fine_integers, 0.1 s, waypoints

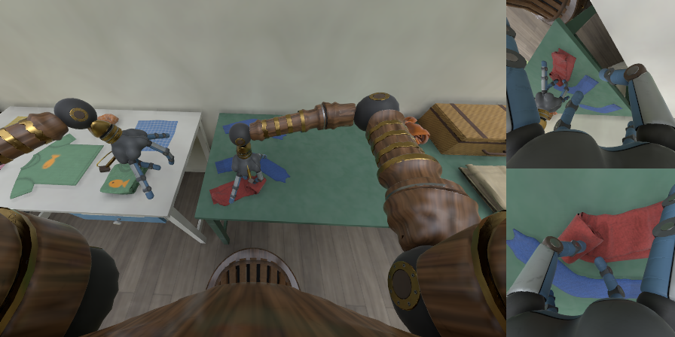R 519 20 836, -7 -10 -99, 53 84 -12, 30, tips 0 -25 179, 144 0 159, 0 25 179, -146 0 157. L 497 367 988, 4 -43 -90, -8 90 -43, 51, tips 0 35 179, 146 0 157, 0 -35 179, -146 0 158. Base. Head 0 56. Camera 107 4 1546, 55 0 -83, 1 -100 0
51940,2033,83602,-8646,-29791,1832,3041,0,-2527,17870,14433,2,15915,-2,2474,17887,-14576,8,15747,49715,36737,98847,-1366,30409,-6936,5059,0,3502,17883,14624,-9,15741,-12,-3517,17922,-14596,-25,15755,0,0,0,52,9789

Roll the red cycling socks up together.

51939,2233,84402,-8648,-29792,1830,3005,0,-2497,17858,14671,2,15748,-2,2460,17889,-14566,9,15764,49722,36719,98861,-1385,30412,-6888,5077,0,3568,17863,14628,-10,15760,-19,-3535,17825,-14634,-27,15782,-26,-66,8,87,9792
